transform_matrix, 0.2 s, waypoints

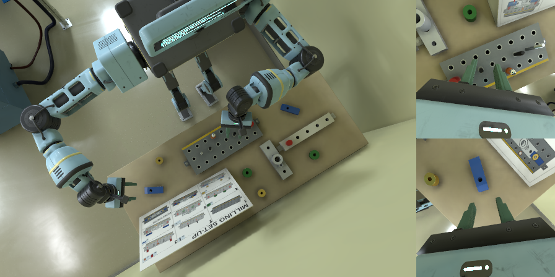R 443 -489 49, 23 36 -91, 84 -54 0, 46. L 462 -19 97, 37 -25 -89, -57 -82 -1, 38. Base. Camera 558 -179 1199, -12 6 -99, 52 86 -2
right matrix: 0.493 0.840 0.226 0.443 0.761 -0.542 0.356 -0.489 0.421 -0.003 -0.907 0.049; gripper: 0.046
left matrix: 0.732 -0.571 0.372 0.462 -0.513 -0.821 -0.250 -0.019 0.448 -0.007 -0.894 0.097; gripper: 0.038
base: 0.000 0.000 0.000

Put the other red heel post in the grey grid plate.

right matrix: 0.493 0.840 0.226 0.443 0.761 -0.542 0.355 -0.489 0.421 -0.003 -0.907 0.049
left matrix: 0.782 -0.474 0.404 0.492 -0.425 -0.881 -0.210 0.025 0.456 -0.007 -0.890 0.099
